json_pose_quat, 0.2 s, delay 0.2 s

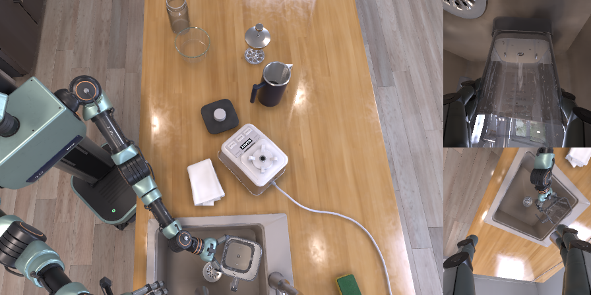R 700 -79 506, 24 11 -97, 16 97 15, 126, tips 0 -75 146, 12 74 147, -12 74 147. L 818 180 119, 77 39 -50, -45 89 -1, 113, tips 0 69 145, 12 -59 147, -12 -62 148. Camera 750 188 1426, -20 22 -96, 74 68 0
{"right": {"position": [0.700, -0.079, 0.506], "rotation": [0.114, 0.090, 0.987, 0.067], "gripper": 0.126, "thumb": [0.000, -0.075, 0.146], "index": [0.012, 0.074, 0.147], "middle": [-0.012, 0.074, 0.147]}, "left": {"position": [0.818, 0.180, 0.119], "rotation": [0.487, -0.203, 0.842, 0.114], "gripper": 0.113, "thumb": [0.000, 0.069, 0.145], "index": [0.012, -0.059, 0.147], "middle": [-0.012, -0.062, 0.148]}}

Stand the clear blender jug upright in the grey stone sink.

{"left": {"position": [0.818, 0.180, 0.116], "rotation": [0.485, -0.201, 0.843, 0.118], "gripper": 0.118, "thumb": [0.000, 0.073, 0.144], "index": [0.012, -0.062, 0.147], "middle": [-0.012, -0.065, 0.148]}}
